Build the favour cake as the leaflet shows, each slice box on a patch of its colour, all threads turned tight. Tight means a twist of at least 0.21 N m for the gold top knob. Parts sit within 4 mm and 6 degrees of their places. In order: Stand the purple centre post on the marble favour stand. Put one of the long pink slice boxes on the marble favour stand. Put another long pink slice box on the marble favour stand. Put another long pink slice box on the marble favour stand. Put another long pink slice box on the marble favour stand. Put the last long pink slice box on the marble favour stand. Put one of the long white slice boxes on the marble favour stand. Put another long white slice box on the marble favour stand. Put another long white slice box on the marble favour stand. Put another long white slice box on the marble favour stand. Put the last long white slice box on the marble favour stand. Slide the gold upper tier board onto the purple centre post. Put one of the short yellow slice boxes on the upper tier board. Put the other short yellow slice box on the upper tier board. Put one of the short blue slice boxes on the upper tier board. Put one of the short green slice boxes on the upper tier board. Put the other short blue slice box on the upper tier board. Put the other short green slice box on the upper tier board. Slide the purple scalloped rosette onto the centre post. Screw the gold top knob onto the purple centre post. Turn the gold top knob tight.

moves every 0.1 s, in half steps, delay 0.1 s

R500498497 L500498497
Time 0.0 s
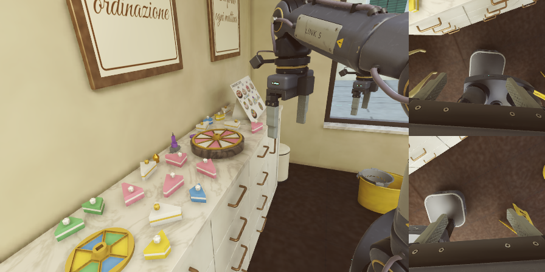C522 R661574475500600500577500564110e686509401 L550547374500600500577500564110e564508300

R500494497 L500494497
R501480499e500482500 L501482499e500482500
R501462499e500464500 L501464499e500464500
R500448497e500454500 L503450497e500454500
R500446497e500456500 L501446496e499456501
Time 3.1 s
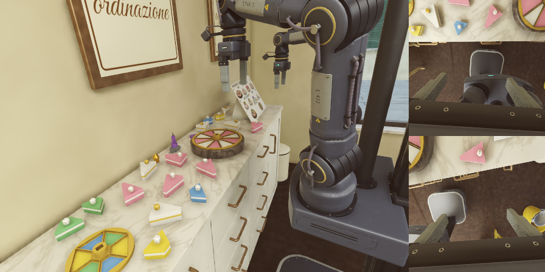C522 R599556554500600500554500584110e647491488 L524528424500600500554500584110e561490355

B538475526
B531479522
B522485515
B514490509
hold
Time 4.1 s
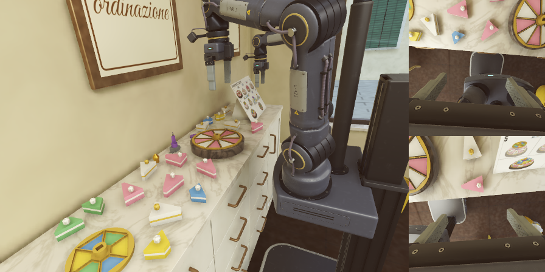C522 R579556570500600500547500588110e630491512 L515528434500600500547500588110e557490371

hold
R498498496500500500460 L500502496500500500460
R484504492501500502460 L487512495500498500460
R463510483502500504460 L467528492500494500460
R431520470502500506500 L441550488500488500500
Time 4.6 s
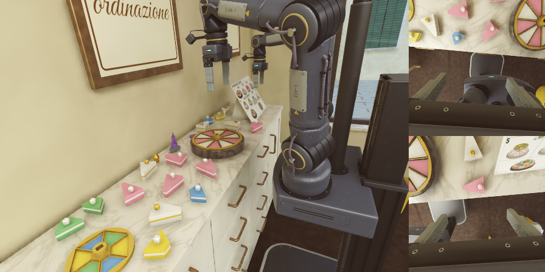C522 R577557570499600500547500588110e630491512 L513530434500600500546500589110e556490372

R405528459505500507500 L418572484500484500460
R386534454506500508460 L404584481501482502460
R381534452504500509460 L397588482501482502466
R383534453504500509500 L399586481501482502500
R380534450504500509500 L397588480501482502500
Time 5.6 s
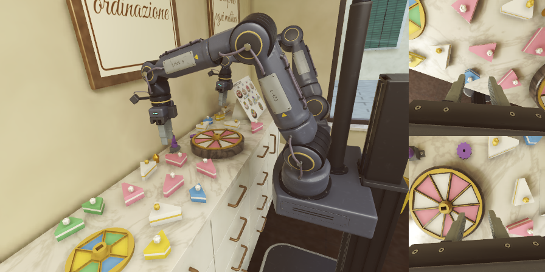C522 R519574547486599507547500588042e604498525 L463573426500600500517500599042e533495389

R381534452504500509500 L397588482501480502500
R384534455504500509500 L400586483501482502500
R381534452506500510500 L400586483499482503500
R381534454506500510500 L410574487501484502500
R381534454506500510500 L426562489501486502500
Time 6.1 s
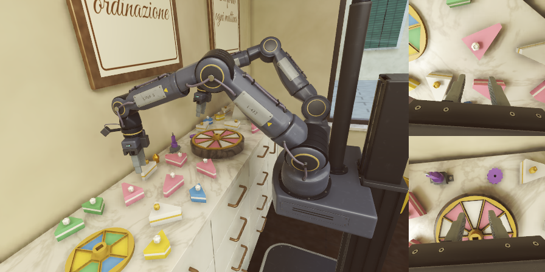C522 R488584535479597512547500589042e580507523 L437596421500600499500501600042e511512399

R384534455505500511500 L447544492501490502500
R387534456504500509500 L465528495
R403528464504500509500 L487510499501498502500
R418524469
R442514480502500506500
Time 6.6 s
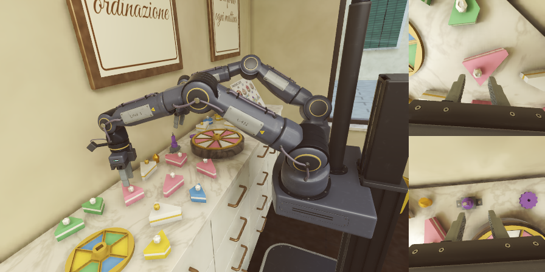C522 R459592523472595515547500588042e556524513 L426605419500600500494500600042e501525401

R464510487502500506500
R482502494
hold
L503498501
hold
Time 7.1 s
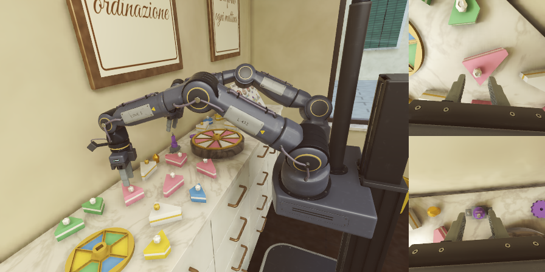C522 R452594521470594516547500588042e548532508 L426604419500600500494500600042e501525401

hold
hold
R505498502 L504496500
R507498501
L505496502
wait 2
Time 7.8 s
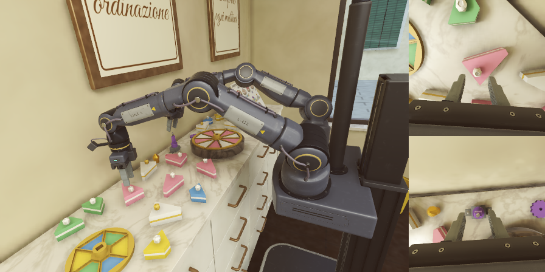C522 R452594521469594516547500589042e549531509 L427604419500600500494500600042e501525401

hold
R503516501
R503534503
R503550503502500499500
R503552503
R503548501e491526510
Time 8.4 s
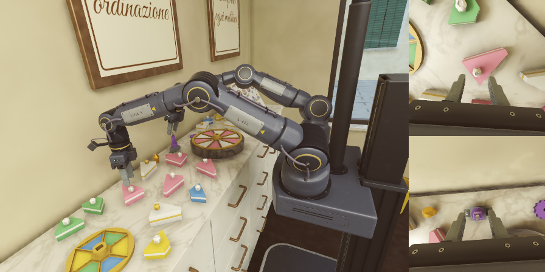C522 R452601521470594516547500588042e548533509 L427604419500600500494500600042e501525401

R503540503
R503528501
R504520500500500500460
R504510498500500500460
R503506501500500500460
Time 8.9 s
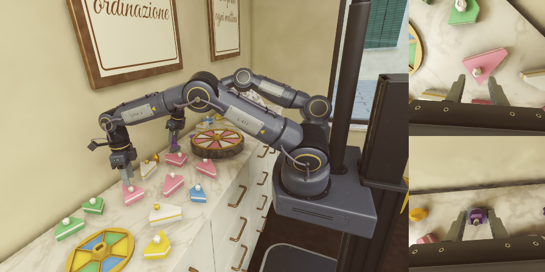C522 R452610521470594517547499588042e547537511 L427604419500600500494500600042e501525401

hold
R503498501500500500462
hold
R504498500
hold
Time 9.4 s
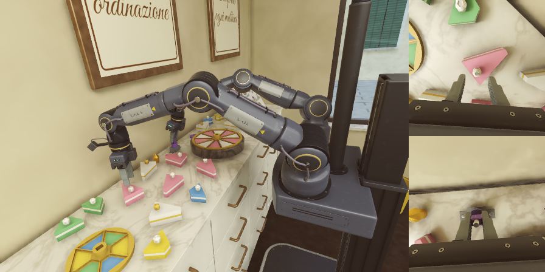C522 R452611521470594517547499589017e546538511 L427604419500600500494500600042e501525401

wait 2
R503490501
R503480501
R504468500
R508458499
R528450499
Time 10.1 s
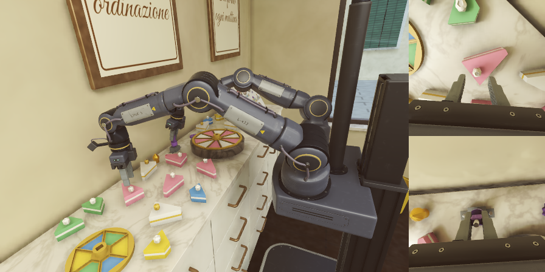C522 R452608521470594517547499588017e547536510 L427604419500600500494500600042e501525401

R555444501
R590446502
R616456502
R629466503
R633474502497500499500
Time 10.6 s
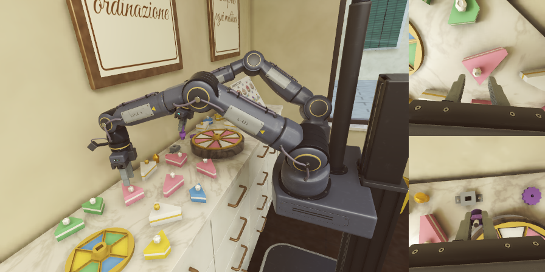C522 R468596522469594517546499589017e561517515 L427604419500600500494500600042e501525401

R634478501 L502498499
R630482501
R613488501
R596496502
R565504501
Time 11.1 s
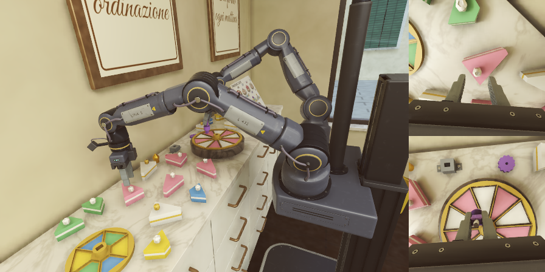C522 R500590522469594516546500589017e588499517 L427604419500600500494500600042e501525401

R541508500
R522506500
hold
hold
hold
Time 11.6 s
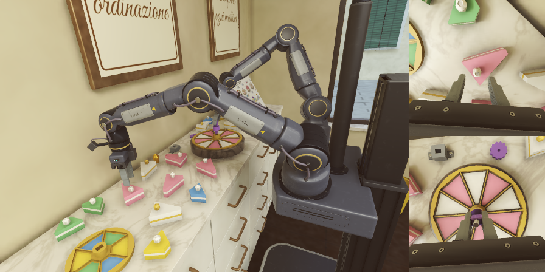C522 R510592522470594516546500589017e595496517 L427604419500600500494500600042e501525401

hold
hold
R502500499
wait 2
R502498499
hold
L503500501
L503512501
R502502499 L501528502
R502518499501500502500 L500538500
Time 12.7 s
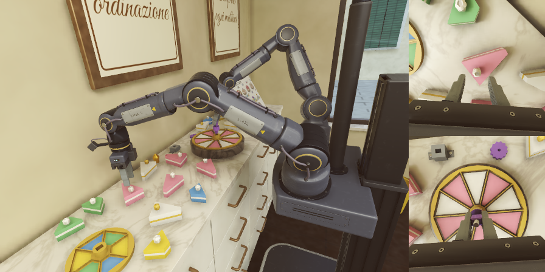C522 R510592522470594516546500589017e595497517 L427605420500600500494500600042e501525402

R502536499 L502536499
R504536498e480510508 L502528499
R502522499e486510508 L503518501500500500472
R502510499e493506503 L503510501
Re494504500
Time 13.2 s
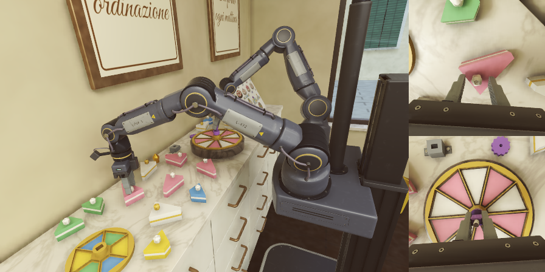C522 R510598522469594516546500589017e592498518 L426613420500600500494500600042e499529402

L502500499
hold
hold
hold
hold
L503498501501500502496
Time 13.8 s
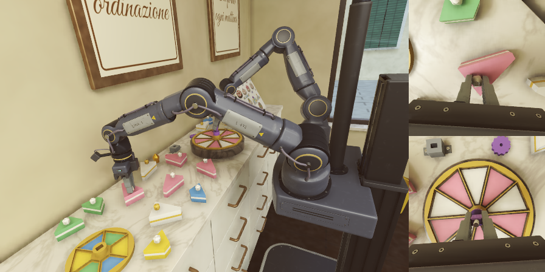C522 R510599522469594516546500589017e592498518 L426614420500600500494500600018e499529402

hold
hold
hold
R502502499500502500517
hold
hold
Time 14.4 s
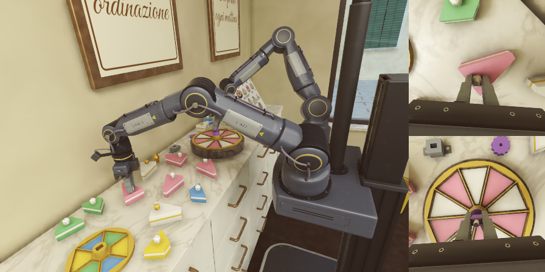C522 R510599522470594517547500588017e592498518 L426614420499600500494500600018e499529402

hold
R503498501
hold
hold
hold
R503478501 L511480506498502501500
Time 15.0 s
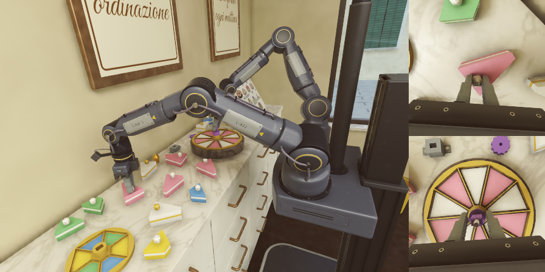C522 R510599522470594517547500588034e591498518 L426614420499600500494500600018e499529402

R505456502 L522458517498506501500
R517426510499498498500 L545436542498514501500
R534414525498496496508 L570430564499522498500
R564444551495494493500 L588432583497528497500
R590494571493492488500 L597444588497530497500
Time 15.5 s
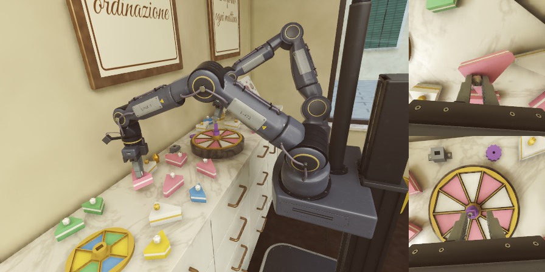C522 R514584525471594515546500589034e600495518 L437602430500600499506501600018e506519404

R601524584494492485500 L599460593497532497500
R603534583494492485500 L602472596497534499500
R605538582494492485500 L604478596497534499500
R603536581494492485500 L602480595497534499500
R603536581494492485500 L602482596497534497500
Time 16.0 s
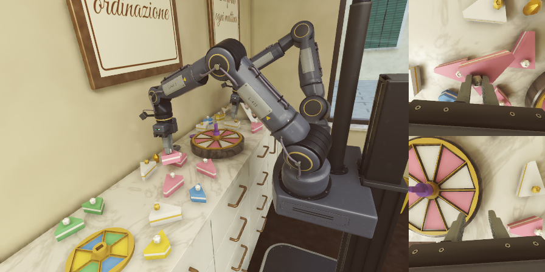C522 R540591547482598508539500592042e615494521 L463593454500600496535504594018e519506410

R601534582494490485500 L602482596497534497500
R601534582496490484500 L604482596497534499500
R599534578496492484500 L602482595498534501500
R588530568497494486500 L602482595497532499500
R573524557497494488500 L599484593497532499500
